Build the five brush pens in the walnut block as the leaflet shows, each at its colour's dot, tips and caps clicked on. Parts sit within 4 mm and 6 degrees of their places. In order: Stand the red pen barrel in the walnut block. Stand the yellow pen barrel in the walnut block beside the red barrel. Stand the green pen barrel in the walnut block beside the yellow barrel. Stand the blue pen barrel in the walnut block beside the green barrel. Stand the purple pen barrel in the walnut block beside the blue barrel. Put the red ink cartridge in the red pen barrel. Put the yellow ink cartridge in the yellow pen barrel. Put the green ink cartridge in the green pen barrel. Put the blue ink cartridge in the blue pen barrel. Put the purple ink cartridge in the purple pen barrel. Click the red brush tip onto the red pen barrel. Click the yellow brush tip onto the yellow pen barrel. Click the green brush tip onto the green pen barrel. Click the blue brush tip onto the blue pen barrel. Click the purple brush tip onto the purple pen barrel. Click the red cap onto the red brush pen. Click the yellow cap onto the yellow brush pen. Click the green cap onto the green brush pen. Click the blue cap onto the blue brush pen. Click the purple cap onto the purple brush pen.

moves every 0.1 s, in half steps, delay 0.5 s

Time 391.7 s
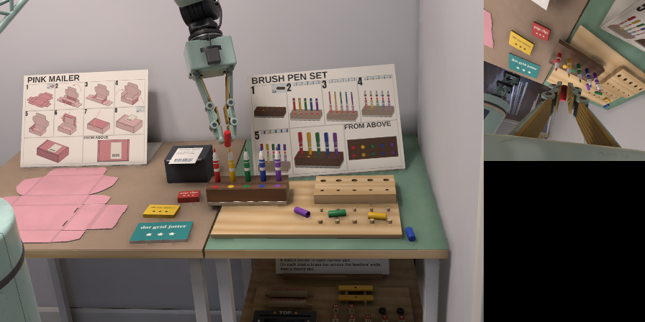C522 R473636632516584448596500529015e425483598

R500510500500500500500
hold
R500502500500500500500
hold
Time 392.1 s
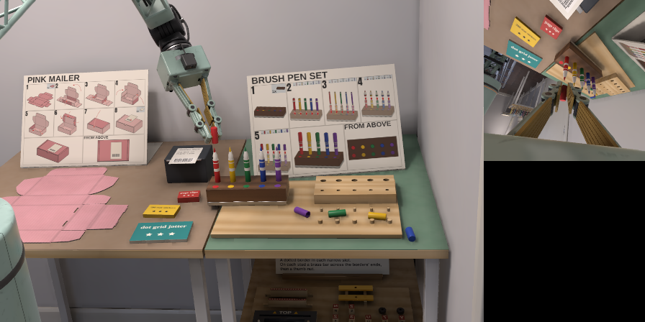C522 R463638640536568435588500548015e409500612

hold
hold
hold
hold
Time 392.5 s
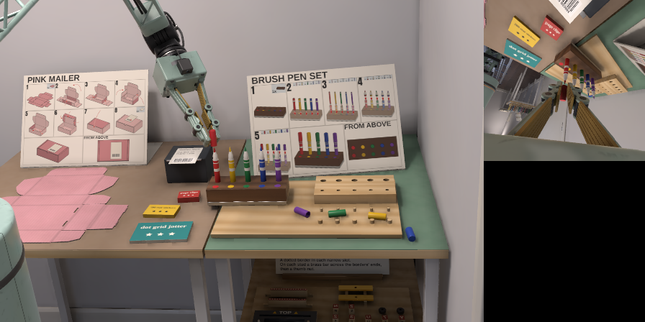C522 R463639640537567435587500549015e409501613

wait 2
R502502501497500500500
R503508500
R501512498
R500514497
R498512499
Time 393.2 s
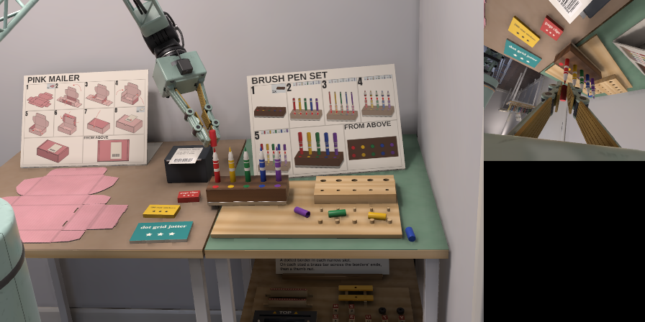C522 R463639640537567435587500549015e409501613

R500512500
R500512500
R500512500
R500512500
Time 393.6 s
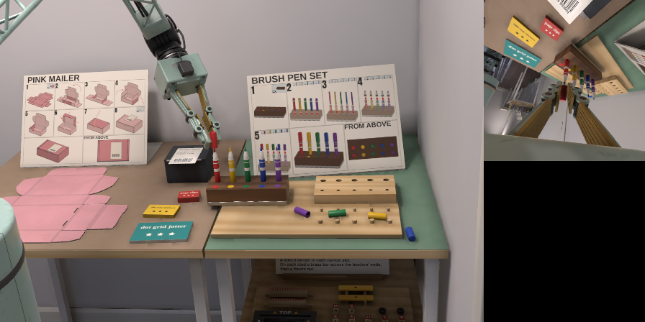C522 R463641640537566434587501549015e409503614

R500512500
R500512500
R500512500
R499512502
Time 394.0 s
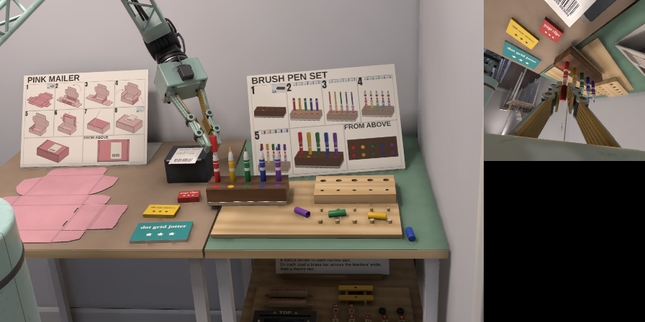C522 R463644640537566434587501549015e410505614

R499512502
R500512500
R500512500
R500512500
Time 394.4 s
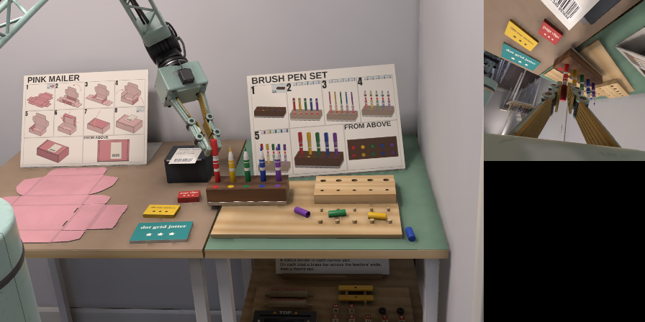C522 R463646640537566434587501549015e410507615

R500512500
hold
hold
hold
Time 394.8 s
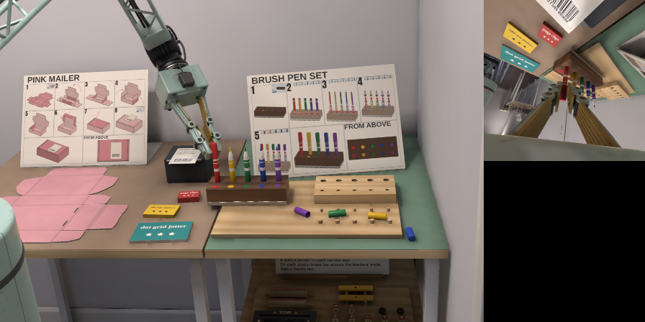C522 R463648640537566434587501549015e410508615

R501504498
R501502498502500501510
R501500498502500501507
hold
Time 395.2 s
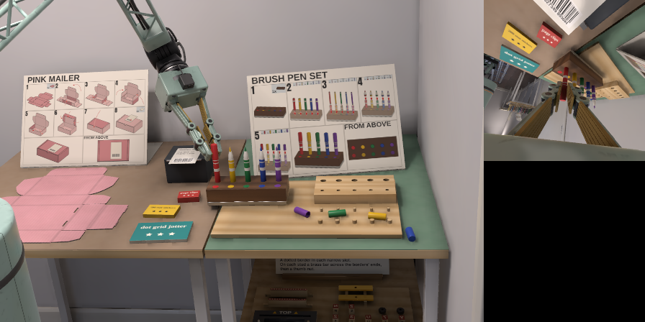C522 R463649640537565434587500549015e410510616

hold
hold
hold
R496490505
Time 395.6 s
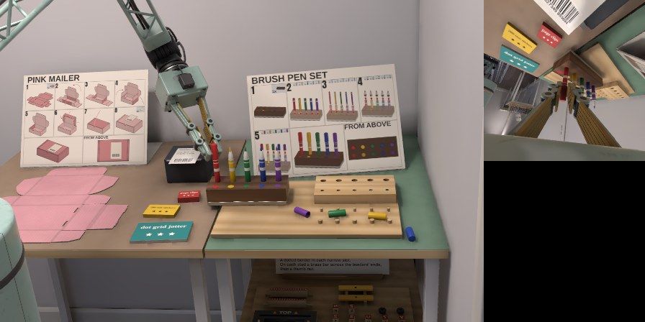C522 R463649640537565434587500549021e410509616

R495476509
R494452513502500501500
R500436513503498503505
R523432498508496506500
R551442480512496510500
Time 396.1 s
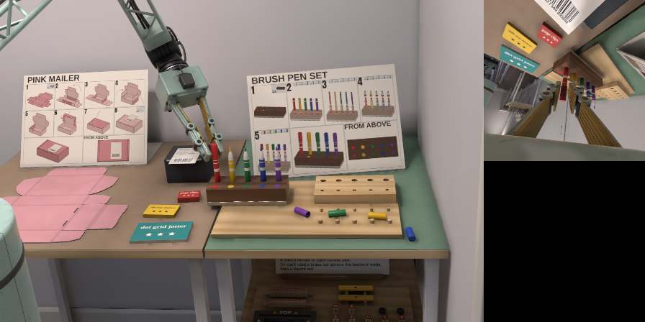C522 R463649640537566434587500549022e410509616

R585464456515496513500
R606484445517494514500
R615498437517492514500
R617500434517492514500
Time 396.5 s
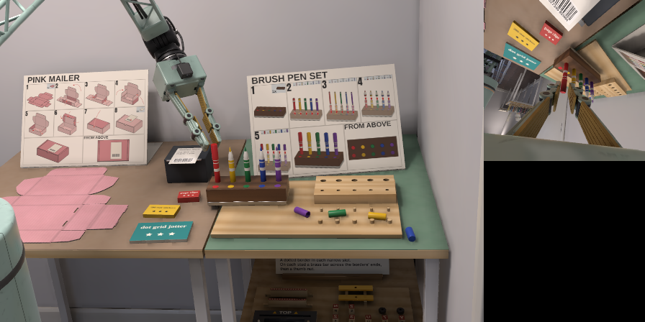C522 R463639642537568436586500551022e409499612

R616498435518492515500
R619498435520492514500
R619498435520492514500
R618498436518492512500
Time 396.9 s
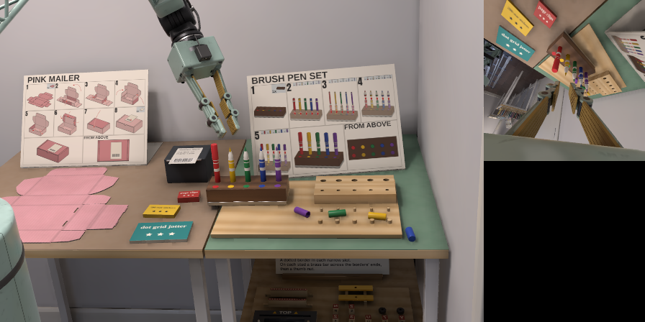C522 R481633633533577445584502554027e424483599

R616500435518492512500
R616500435518492512500
R618500436521492512500
R618500436519492511500
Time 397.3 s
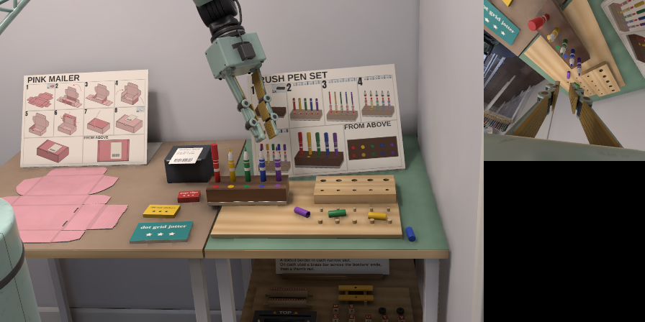C522 R505633620527586457581504559027e442474584

R615502437519492511500
R611510438518492512500
R600532445518492512500
R580560457519492511500
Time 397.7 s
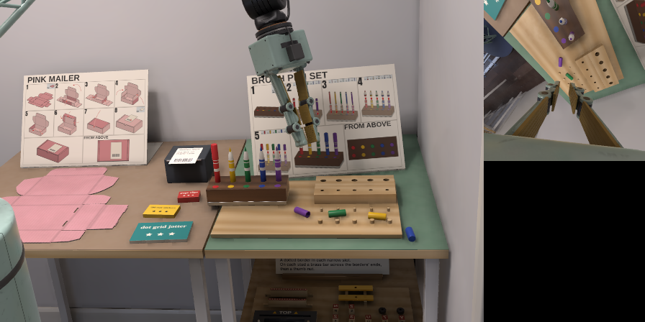C522 R529633606520593469577505564027e460470568

R558594470519492511500
R542616478519492511500
R530620483518492510500
R521606487516494506500
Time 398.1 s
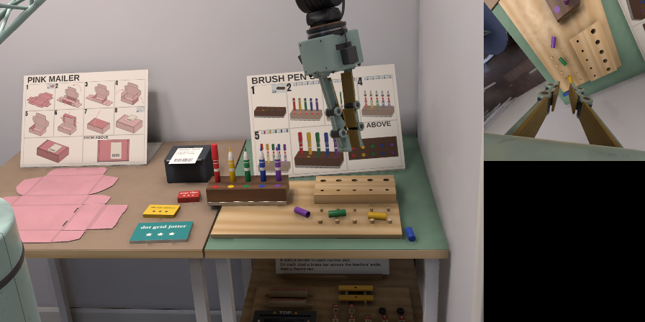C522 R550633595513597480573504568027e472472556

R514572493512496502500
R506546499507498501500
R499520502
R497510500
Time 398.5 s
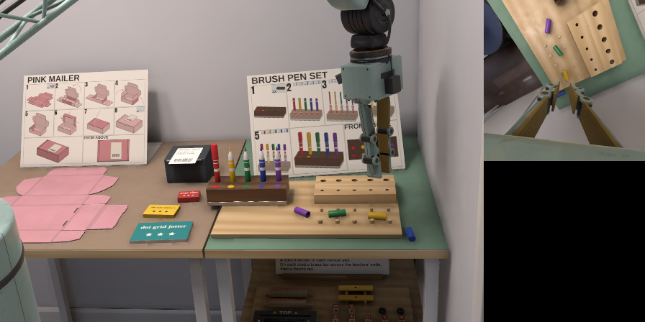C522 R564653587502600493569503573027e492489546

hold
R500502500
hold
hold
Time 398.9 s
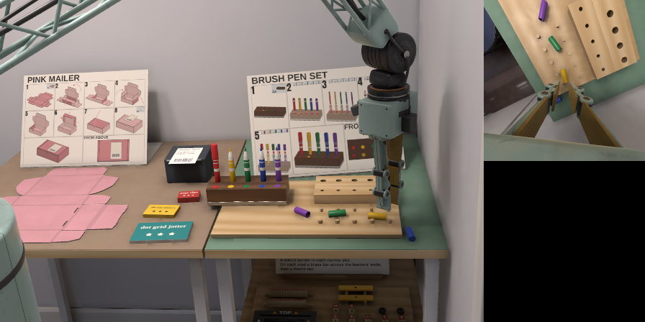C522 R567667586499600499567501575027e497497544

hold
hold
hold
R499500502495496496497
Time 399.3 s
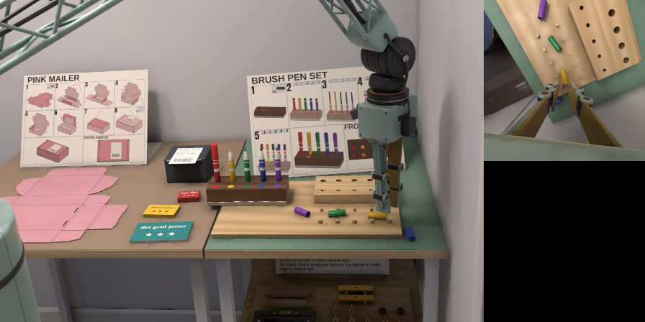C522 R566667586500600500567500574027e497497544

R497498503490490490500
R492492506481480482500
R491486508474472475500
R491484514472468471500
R493486515470466470500
R493490515473470473500
R494496516476474475500
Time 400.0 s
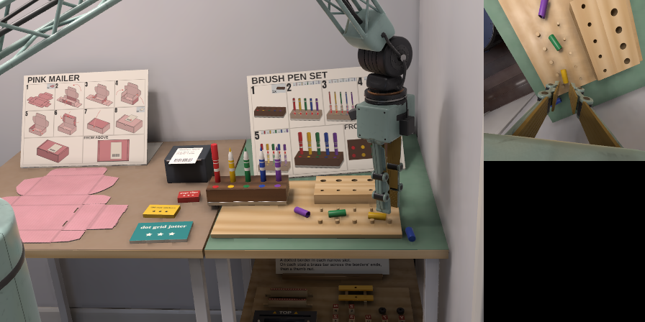C522 R566667586503600497565500576026e496497546

R497504510483482483500
R499510507488490490500
R500510503
R499508502
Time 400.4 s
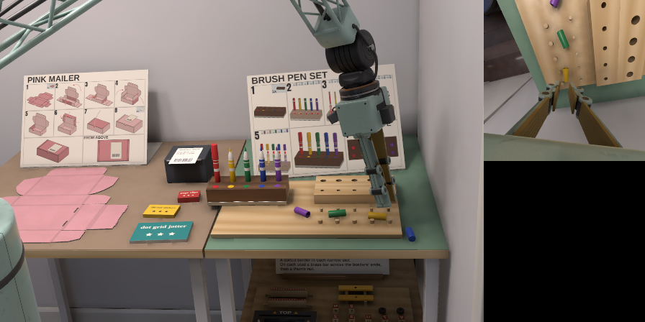C522 R565665588524595482545505589024e484492559

hold
hold
hold
hold
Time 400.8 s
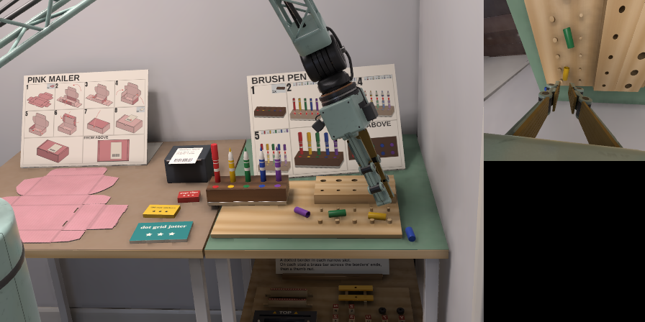C522 R564665590535590476536510593024e481494564

hold
hold
hold
R500508500
R498516499
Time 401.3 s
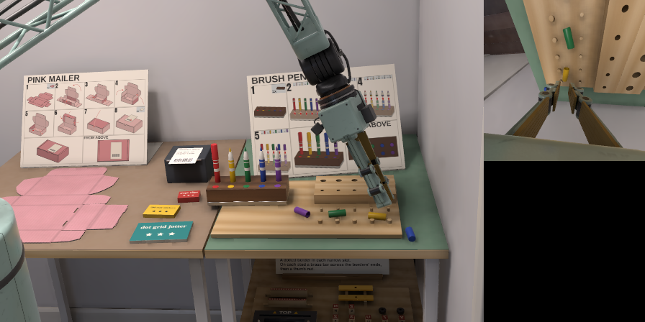C522 R564666590536590476536511593024e481495565

R500526497
R500528497501498498500
R500526497
R498522499
R498514499
hold
R500502500
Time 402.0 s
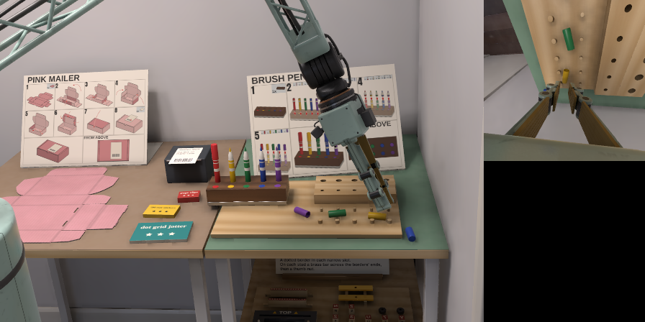C522 R564670590536590476536511593024e482498565

R500500500
R500500500500500500485
hold
R500500500
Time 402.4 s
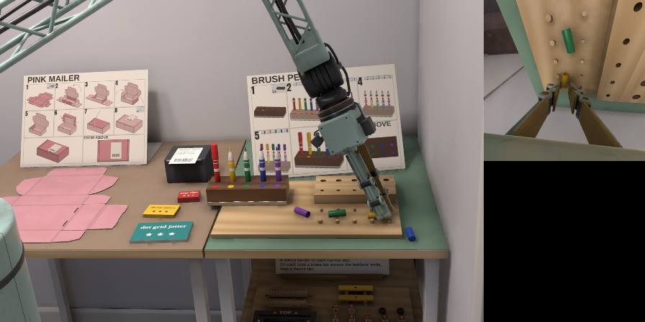C522 R564674589537590476535510593024e483500566

hold
hold
hold
hold
